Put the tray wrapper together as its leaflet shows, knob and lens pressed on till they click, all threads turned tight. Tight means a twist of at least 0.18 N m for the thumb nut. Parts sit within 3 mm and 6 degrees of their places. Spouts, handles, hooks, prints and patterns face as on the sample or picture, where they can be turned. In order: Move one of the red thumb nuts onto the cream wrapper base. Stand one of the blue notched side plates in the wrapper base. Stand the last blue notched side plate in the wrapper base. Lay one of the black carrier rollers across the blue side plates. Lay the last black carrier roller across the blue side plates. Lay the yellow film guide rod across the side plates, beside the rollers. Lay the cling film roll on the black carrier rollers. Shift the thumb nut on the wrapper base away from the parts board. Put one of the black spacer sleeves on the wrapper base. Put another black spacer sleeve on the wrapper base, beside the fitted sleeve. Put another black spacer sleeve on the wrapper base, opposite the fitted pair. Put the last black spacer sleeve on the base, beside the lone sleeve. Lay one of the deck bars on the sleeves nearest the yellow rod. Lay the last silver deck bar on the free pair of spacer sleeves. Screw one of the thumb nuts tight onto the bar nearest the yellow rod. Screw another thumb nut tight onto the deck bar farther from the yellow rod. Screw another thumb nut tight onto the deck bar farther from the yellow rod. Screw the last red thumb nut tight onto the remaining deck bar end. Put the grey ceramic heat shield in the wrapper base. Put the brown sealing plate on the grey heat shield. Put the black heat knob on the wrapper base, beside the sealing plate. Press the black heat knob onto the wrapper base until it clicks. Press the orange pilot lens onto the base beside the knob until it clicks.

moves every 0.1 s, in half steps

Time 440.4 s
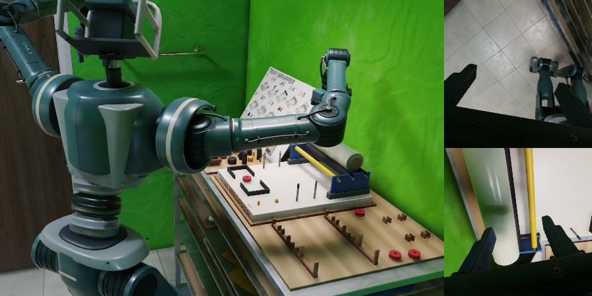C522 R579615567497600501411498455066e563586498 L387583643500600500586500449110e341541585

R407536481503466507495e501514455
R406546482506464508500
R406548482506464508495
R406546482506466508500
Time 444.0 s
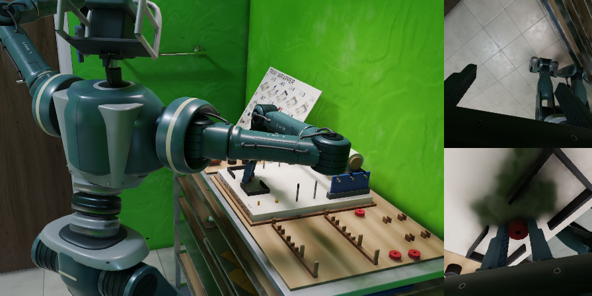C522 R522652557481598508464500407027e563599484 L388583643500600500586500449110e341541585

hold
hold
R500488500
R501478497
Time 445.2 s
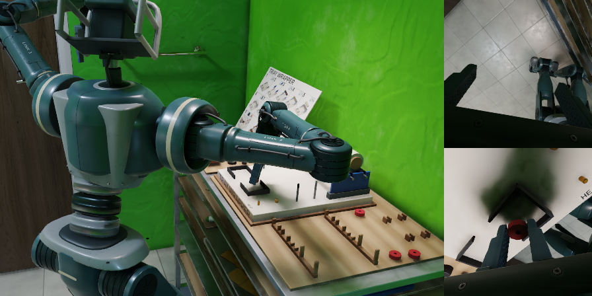C522 R526647545480598506468500405026e559596470 L388583643500600500586500449110e341541585

hold
hold
hold
R502506499
R502510499
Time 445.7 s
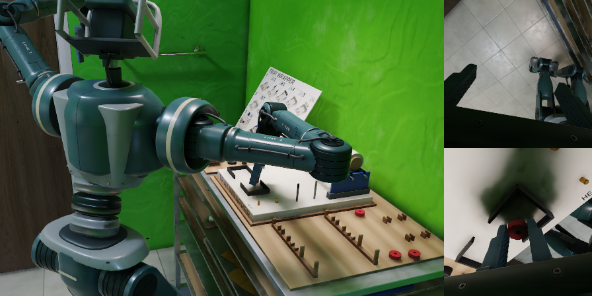C522 R527648545481598506468500405026e559596470 L388583643500600500586500449110e341541585

R500510500
R500510500
R500510500
R501510502
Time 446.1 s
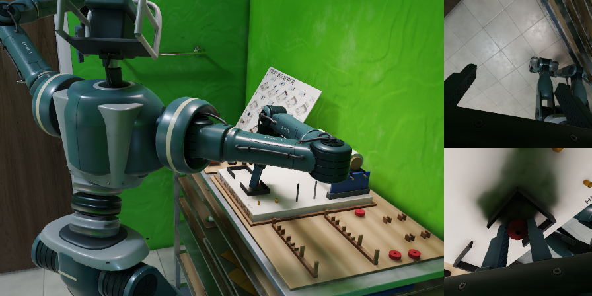C522 R527650545481598506468500405026e559597470 L388583643500600500586500449110e341541585

R501510502
R500510500
R499508498
R500506500
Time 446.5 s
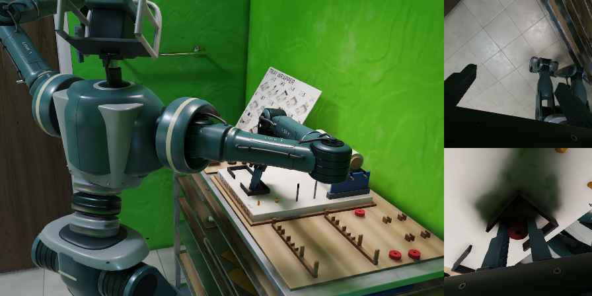C522 R527652545481598506468500405026e559597470 L388583643500600500586500449110e341541585

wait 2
R500500500
hold
R500500500501500502510
hold
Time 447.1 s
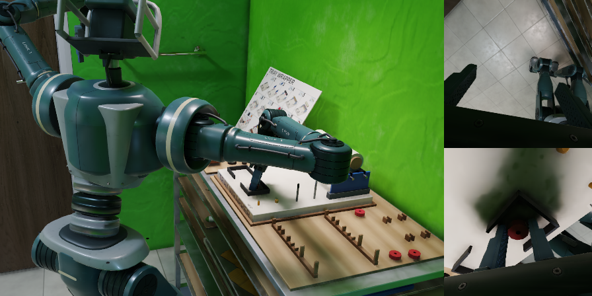C522 R527652545480598506468500405030e559597470 L388583643500600500586500449110e341541585

hold
hold
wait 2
R500488500
R500472500499500498500
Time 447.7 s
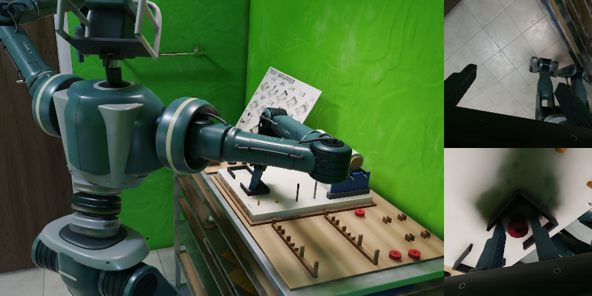C522 R527651545480598506468500405036e559597470 L388583643500600500586500449110e341541585

R500448500500500496500
R502430499498500492500
R504416498496500486500
R504410498494500483500
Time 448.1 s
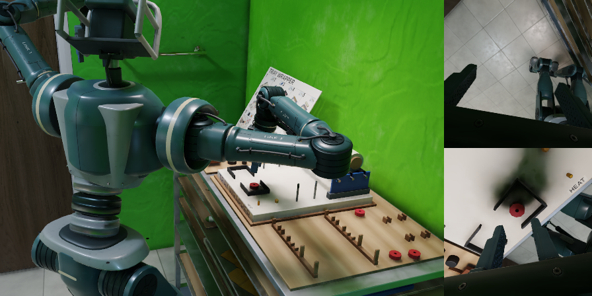C522 R527634545488599505468501405036e560595472 L388583643500600500586500449110e341541585

R504418498494500483500e510476540
R504434500492500484500e510472540
R504456500494500487500e506480532
R502474499496500491500
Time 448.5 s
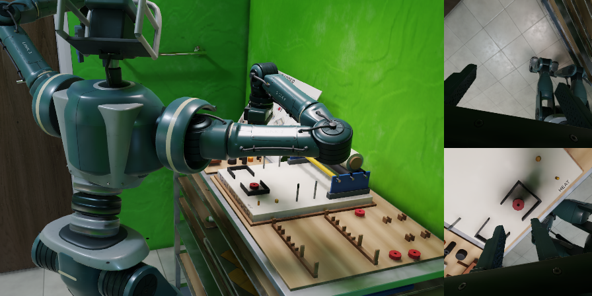C522 R528622545498600501468500405036e562590481 L388583643500600500586500449110e341541585

R502488499
hold
R500500500
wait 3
B501502500
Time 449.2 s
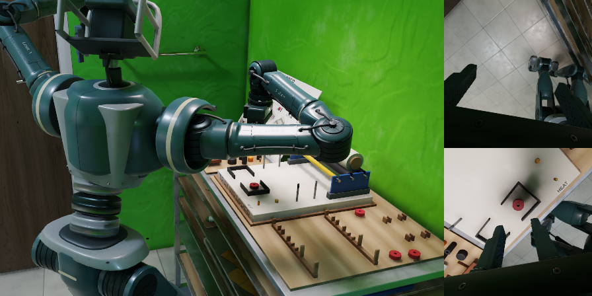C522 R528621545500600500468500405036e562589482 L388583643500600500586500449110e341541585

B505507499
B511514499
B517521499
B521526499
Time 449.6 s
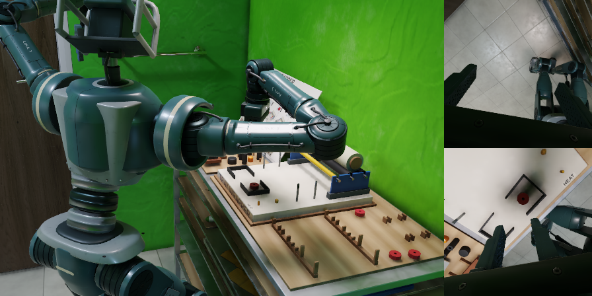C522 R526621551500600500468500405036e559589488 L385583650500600500586500449110e339541592

B524530498
B526532498
B526533498
B525531498
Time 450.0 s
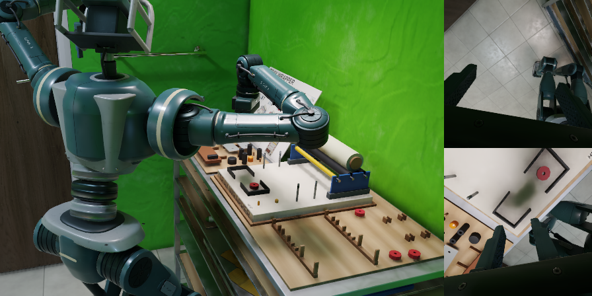C522 R520621567500600500468500405036e553589504 L380583667500600500586500448110e333541609

B522529498
B518524499
B514518499
B509511500
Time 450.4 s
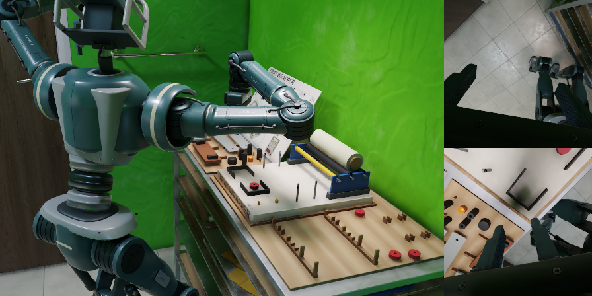C522 R515621579500600500467500405036e548589516 L375583680500600500585500448110e329541622

hold
hold
R502502499 B500500500
R503508512500502500500
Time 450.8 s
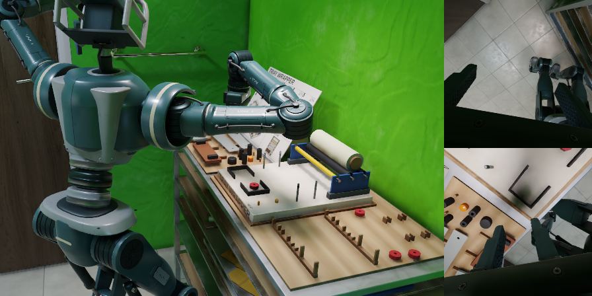C522 R515621580500600500467500405036e548589517 L375583680500600500585500448110e328541623

R506518528500506500500
R515534546500512500500
R523550564500516500494
R525560577500518500500
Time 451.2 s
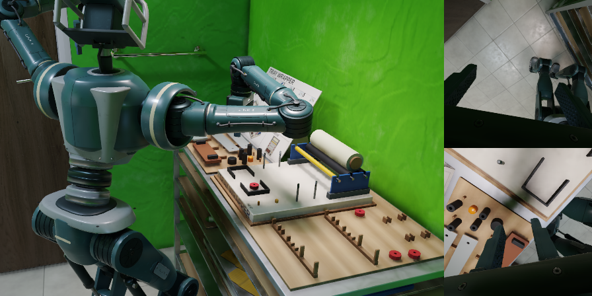C522 R518628590500600500460500408036e549591524 L375583681500600500585500448110e328541623

R526564579500518500500
R522560567502516499500
R519554555502514499500
R511540537
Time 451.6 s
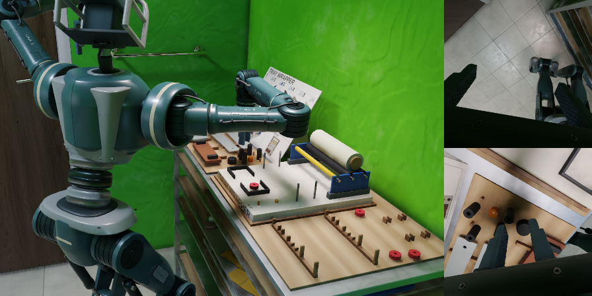C522 R523641605500600499449499414030e549595535 L375583681500600500585500448110e328541624

R504526518502504499500
R503512505
hold
hold
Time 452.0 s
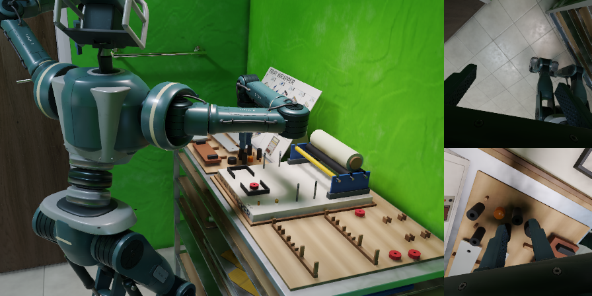C522 R523644607500600500448500415030e549597537 L375583681500600500585500448110e328541624

R500500500
R500502500
R500512500
R499524503
R499536503
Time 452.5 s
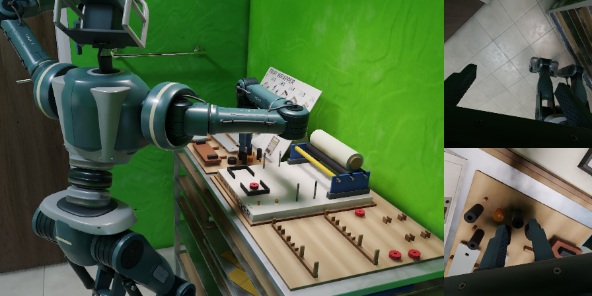C522 R523648607500600500448500415030e549598537 L375583681500600500585500448110e328541624

R500542500
R500536500e500504500
R500524500
R500510500
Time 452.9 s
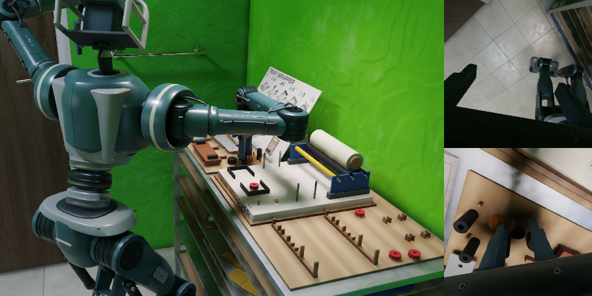C522 R523654607500600500448500415030e549599537 L375583681500600500585500448110e328542623

hold
hold
R500500500500500500478
hold
hold
